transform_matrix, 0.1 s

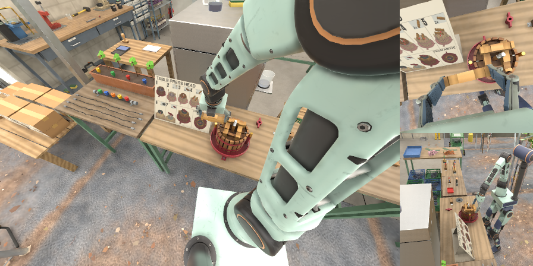R 435 141 1042, 34 -3 -94, -12 -99 -1, 113. Base. Camera -9 145 1540, 56 8 -82, 14 -99 0
matrix: 0.932 -0.119 0.343 0.435 -0.114 -0.993 -0.033 0.141 0.345 -0.008 -0.939 1.042; gripper: 0.113
base: 0.000 0.000 0.000

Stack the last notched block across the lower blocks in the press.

matrix: 0.925 -0.170 0.341 0.428 -0.163 -0.985 -0.051 0.086 0.345 -0.008 -0.939 1.056; gripper: 0.103
